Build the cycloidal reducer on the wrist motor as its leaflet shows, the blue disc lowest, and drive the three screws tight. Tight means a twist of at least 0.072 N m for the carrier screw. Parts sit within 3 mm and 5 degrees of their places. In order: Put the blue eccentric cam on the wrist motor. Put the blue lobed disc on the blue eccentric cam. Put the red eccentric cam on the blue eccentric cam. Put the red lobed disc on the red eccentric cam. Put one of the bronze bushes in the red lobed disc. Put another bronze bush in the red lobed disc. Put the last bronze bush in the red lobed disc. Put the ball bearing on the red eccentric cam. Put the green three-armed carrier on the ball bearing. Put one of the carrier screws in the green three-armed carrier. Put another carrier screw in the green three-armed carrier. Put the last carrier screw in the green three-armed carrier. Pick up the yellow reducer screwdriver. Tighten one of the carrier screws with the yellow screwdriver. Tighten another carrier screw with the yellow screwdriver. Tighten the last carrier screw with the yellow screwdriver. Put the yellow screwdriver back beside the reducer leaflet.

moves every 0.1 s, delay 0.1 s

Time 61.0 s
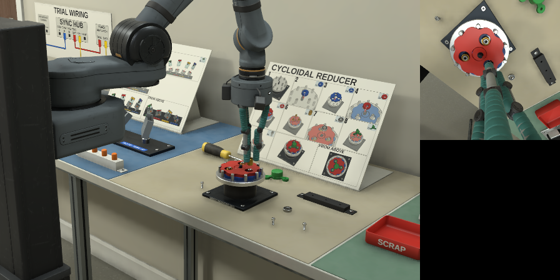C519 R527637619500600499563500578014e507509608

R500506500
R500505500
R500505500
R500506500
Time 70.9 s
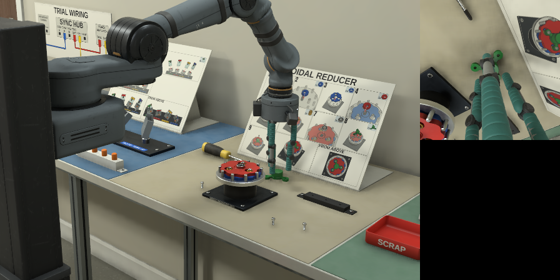C519 R549658655500600499553500585046e516542630

R500504500
hold
hold
R500500500500499500476
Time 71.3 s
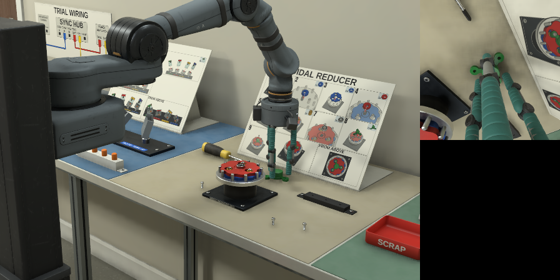C519 R549660655500600500553500585046e517544630

hold
hold
hold
hold
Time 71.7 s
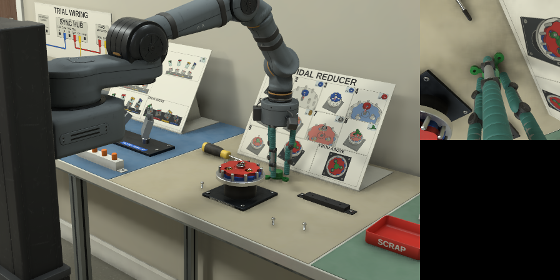C519 R549660655500600500553500585032e517544630

hold
hold
hold
hold
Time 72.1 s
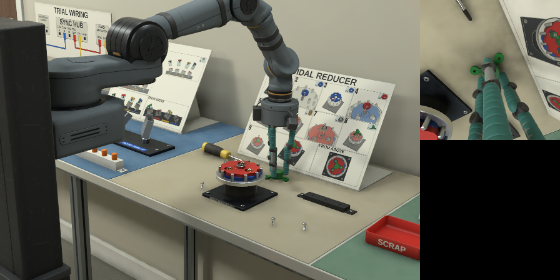C519 R549660655500600500553500585030e517544630

hold
R500492500
R500478500
R496462495
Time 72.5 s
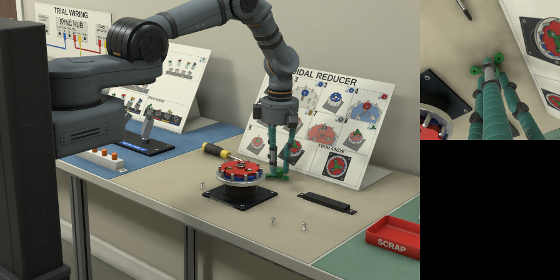C519 R549658655501600500553500585030e516543630

R488449486
R478452474500499501500
R466468462499498501500
R459486454499498501500
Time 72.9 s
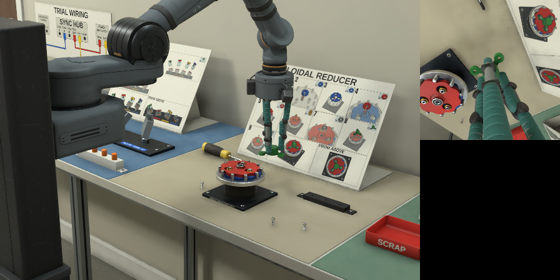C519 R542639647501600501552499586030e511524624

R457496451
R461500454499499502500
R468501463
R479501476499499501500
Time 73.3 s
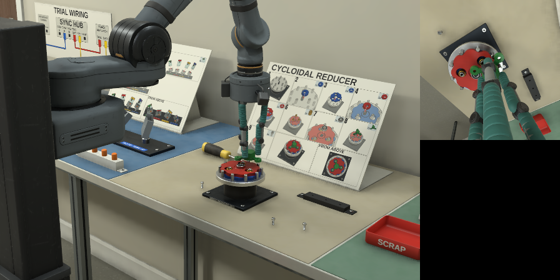C519 R525637628501600501550499587030e505510614

R491501490
hold
hold
R500500500
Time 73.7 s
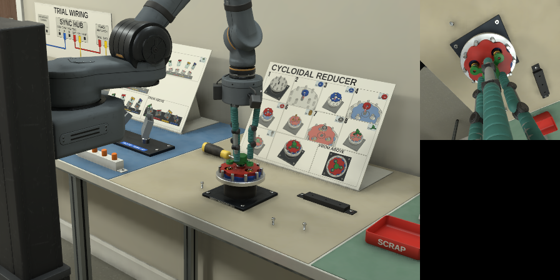C519 R521637624500600500549500587030e504508611

R500501500
R500503500
R500505501
R500506500
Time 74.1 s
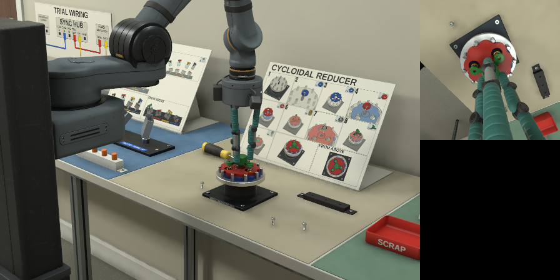C519 R521638624501600500550500587030e504509612

R500505500
R500504500
R500504500
hold
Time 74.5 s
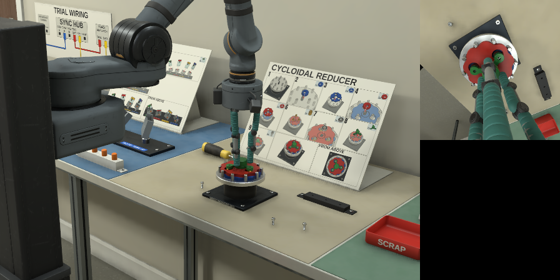C519 R521640624500600500550500587030e505510613

R500500500
hold
hold
hold
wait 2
